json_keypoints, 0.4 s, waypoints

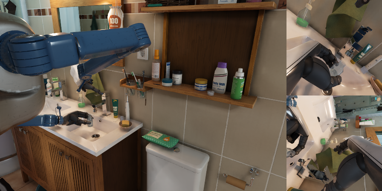R 673 176 1083, 70 0 -71, 0 100 0, 136, tips 21 -16 175, 34 149 177, 9 149 178, -14 57 94, -30 55 85. L 625 182 860, 53 -78 -33, -82 -57 1, 34, tips 21 -39 176, 33 -94 178, 9 -94 177, -14 -61 80, -31 -59 73. Camera -259 -927 1544, 77 54 -33, 58 -82 1
{"right": {"points": [588.7, 176.3, 1168.9, 672.8, 98.3, 1083.1, 672.9, 254.6, 1083.6], "thumb": [21.0, -15.8, 174.9], "index": [33.6, 148.9, 177.0], "middle": [8.9, 148.9, 177.5], "ring": [-13.9, 56.9, 93.5], "little": [-30.0, 55.1, 84.6]}, "left": {"points": [561.0, 275.1, 899.2, 602.9, 166.4, 859.8, 647.3, 197.1, 859.3], "thumb": [21.0, -38.7, 176.3], "index": [33.4, -93.7, 177.6], "middle": [9.0, -94.4, 177.1], "ring": [-14.1, -60.6, 79.9], "little": [-31.0, -59.2, 72.6]}}

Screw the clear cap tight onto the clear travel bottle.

{"right": {"points": [587.9, 146.2, 1188.6, 661.2, 73.0, 1096.6, 672.1, 210.8, 1099.6], "thumb": [21.1, 0.4, 176.4], "index": [33.5, 138.5, 178.2], "middle": [8.9, 137.0, 177.9], "ring": [-14.1, 56.9, 93.7], "little": [-29.8, 55.6, 84.2]}, "left": {"points": [560.9, 275.1, 899.4, 609.0, 170.6, 859.9, 641.2, 192.9, 859.6], "thumb": [22.8, -60.8, 170.3], "index": [32.2, -84.4, 175.4], "middle": [8.3, -82.6, 173.0], "ring": [-14.3, -61.0, 79.7], "little": [-30.4, -59.2, 72.6]}}
